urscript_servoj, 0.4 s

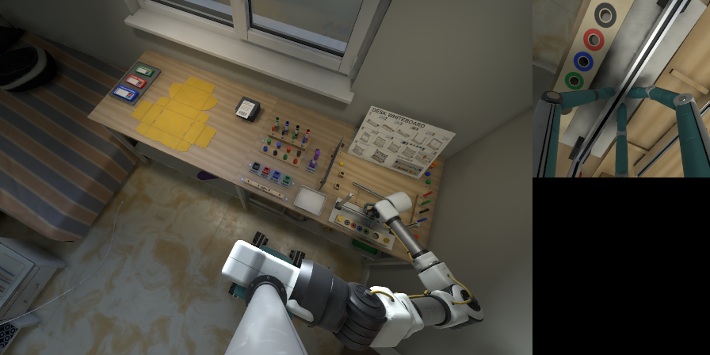R joints 37 60 -69 106 57 -71 48, 471 -350 60, 3 0 -100, 100 -2 3, 19, tips 0 -18 199, 12 9 199, -13 8 200. Torso joints 500. Base. Camera 26 13 1253, 33 16 -93, 42 -91 -1
servoj([0.6508, 1.0509, -1.2117, 1.8497, 0.9884, -1.2369, 0.8342])
rq_move(227)
set_thumb([0.000, -0.018, 0.199])
set_index([0.012, 0.009, 0.199])
set_middle([-0.013, 0.008, 0.200])
set_torso([0.500])
set_base([0.000, 0.000, 0.0000])

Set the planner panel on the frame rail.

servoj([0.7353, 1.0305, -1.2056, 1.8997, 1.0385, -1.3399, 0.6884])
rq_move(200)
set_thumb([0.000, -0.026, 0.199])
set_index([0.021, 0.013, 0.199])
set_middle([-0.022, 0.013, 0.200])
